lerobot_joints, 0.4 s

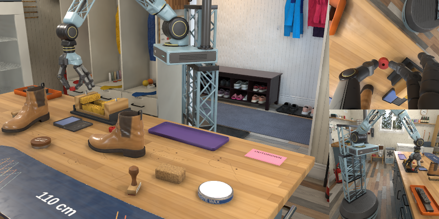R joints -5 42 21 102 -22 40 -124, 689 231 111, -1 0 -100, -95 31 1, 25, tips 0 -27 175, 30 98 175, 0 21 177, -30 99 175. Torso joints 635. Base. Camera 648 2029 530, -23 -92 -31, -97 25 -1
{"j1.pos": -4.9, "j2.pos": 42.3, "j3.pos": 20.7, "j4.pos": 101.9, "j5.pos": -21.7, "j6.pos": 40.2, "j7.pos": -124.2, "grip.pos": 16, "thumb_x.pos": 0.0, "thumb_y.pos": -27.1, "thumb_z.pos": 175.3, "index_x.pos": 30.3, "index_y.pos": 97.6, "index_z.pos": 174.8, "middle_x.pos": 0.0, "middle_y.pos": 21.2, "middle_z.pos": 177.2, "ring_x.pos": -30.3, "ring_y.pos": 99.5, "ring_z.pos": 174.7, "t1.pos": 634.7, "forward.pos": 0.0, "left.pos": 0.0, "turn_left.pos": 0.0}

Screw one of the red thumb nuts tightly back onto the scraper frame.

{"j1.pos": -5.3, "j2.pos": 41.5, "j3.pos": 31.2, "j4.pos": 102.8, "j5.pos": -29.4, "j6.pos": 44.5, "j7.pos": -150.4, "grip.pos": 7, "thumb_x.pos": 0.0, "thumb_y.pos": -13.6, "thumb_z.pos": 171.3, "index_x.pos": 30.3, "index_y.pos": 94.4, "index_z.pos": 176.1, "middle_x.pos": 0.0, "middle_y.pos": 1.6, "middle_z.pos": 169.4, "ring_x.pos": -30.3, "ring_y.pos": 98.6, "ring_z.pos": 175.2, "t1.pos": 633.9, "forward.pos": 0.0, "left.pos": 0.0, "turn_left.pos": 0.0}
